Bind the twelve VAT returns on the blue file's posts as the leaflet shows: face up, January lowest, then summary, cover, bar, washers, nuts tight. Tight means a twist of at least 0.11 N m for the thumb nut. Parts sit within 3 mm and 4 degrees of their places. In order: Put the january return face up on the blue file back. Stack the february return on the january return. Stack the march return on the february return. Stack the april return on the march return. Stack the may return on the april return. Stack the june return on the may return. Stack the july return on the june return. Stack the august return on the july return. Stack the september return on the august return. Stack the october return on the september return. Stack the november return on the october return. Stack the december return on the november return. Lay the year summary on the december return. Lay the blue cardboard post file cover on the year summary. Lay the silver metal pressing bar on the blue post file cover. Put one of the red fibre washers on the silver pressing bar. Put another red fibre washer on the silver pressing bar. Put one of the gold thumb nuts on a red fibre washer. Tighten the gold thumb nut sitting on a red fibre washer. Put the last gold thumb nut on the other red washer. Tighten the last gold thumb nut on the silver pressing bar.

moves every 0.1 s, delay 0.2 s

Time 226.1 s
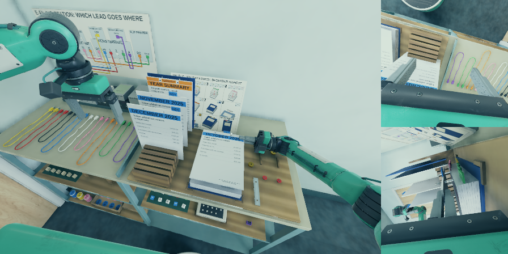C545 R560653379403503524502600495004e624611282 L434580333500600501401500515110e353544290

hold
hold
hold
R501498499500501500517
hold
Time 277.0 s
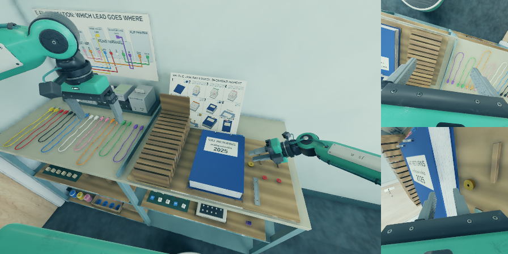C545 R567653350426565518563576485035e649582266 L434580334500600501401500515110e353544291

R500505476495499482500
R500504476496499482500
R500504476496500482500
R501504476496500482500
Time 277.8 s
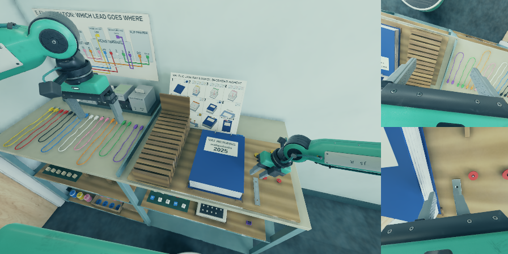C545 R568657330470595507593530480035e648560274 L434579334500600501401500514110e353544291

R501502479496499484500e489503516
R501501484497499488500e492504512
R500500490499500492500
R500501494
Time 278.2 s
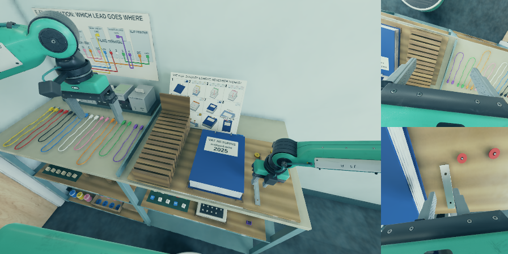C545 R569659321495600501598505480035e643559281 L434580334500600501401500515110e354544291

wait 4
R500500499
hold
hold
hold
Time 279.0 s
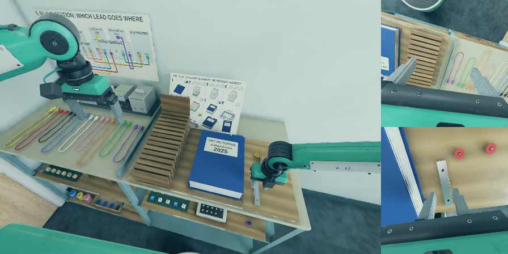C545 R569659319500600501598501479035e641559283 L434580334500600501401500515110e353544291

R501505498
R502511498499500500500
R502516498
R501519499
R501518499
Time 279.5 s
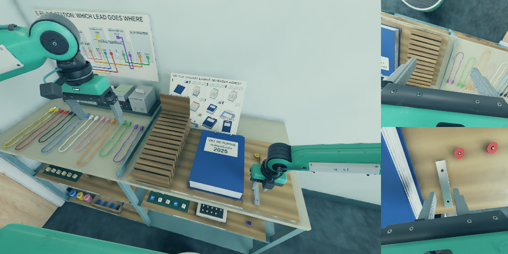C545 R569662319500600500598500479035e641561284 L434580334500600501401500515110e353544291

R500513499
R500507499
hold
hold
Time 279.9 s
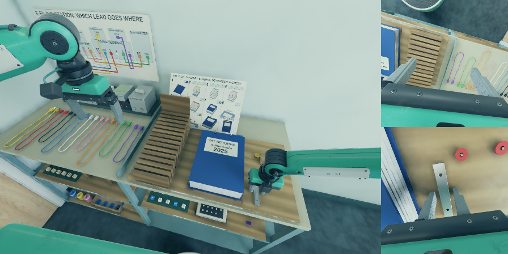C545 R569669319500600499598500479035e640565285 L434580334500600501401500515110e353544290

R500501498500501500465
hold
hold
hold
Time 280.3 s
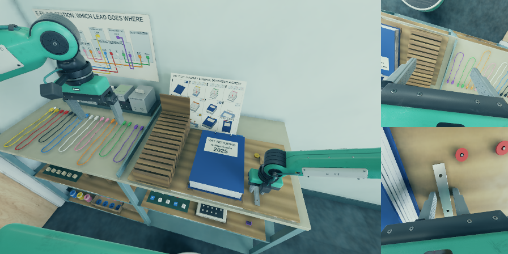C545 R569670319500600500598500479022e640565285 L434580334500600501401500514110e354544291

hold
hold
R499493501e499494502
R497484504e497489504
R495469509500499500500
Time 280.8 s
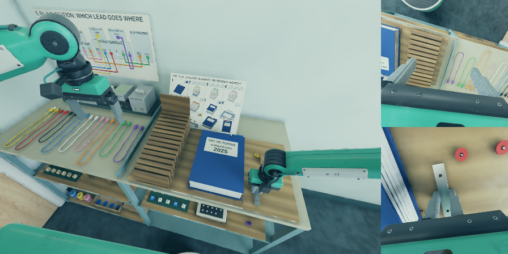C545 R569669319500600499598500479019e640565285 L434580334500600501401500515110e353544291

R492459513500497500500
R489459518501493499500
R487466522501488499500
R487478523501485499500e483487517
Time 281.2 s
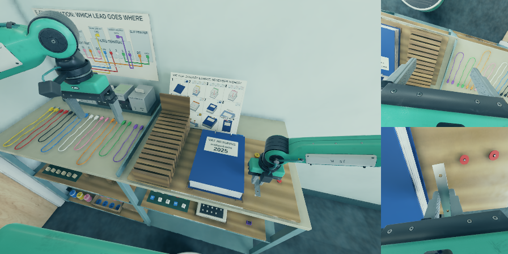C545 R566655324500600500598500482019e639558286 L434579334500600501401500515110e354544291

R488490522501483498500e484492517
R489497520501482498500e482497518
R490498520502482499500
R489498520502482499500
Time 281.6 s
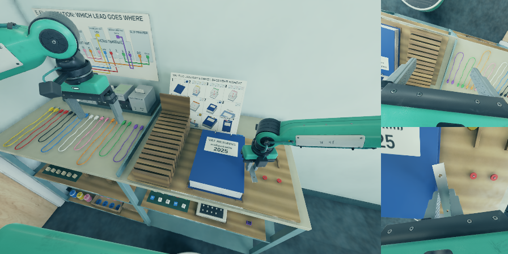C545 R561648334502600501600498506019e633552292 L434580334500600501401500515110e354544290

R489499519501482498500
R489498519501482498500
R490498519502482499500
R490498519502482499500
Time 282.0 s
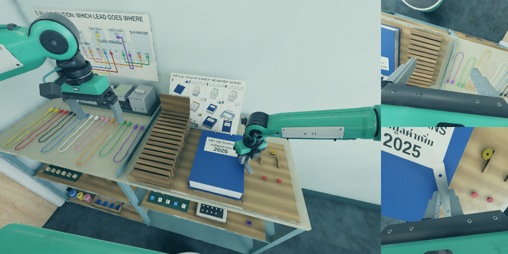C545 R556648343504600504594495533019e626552298 L434580333500600501401500514110e353544290

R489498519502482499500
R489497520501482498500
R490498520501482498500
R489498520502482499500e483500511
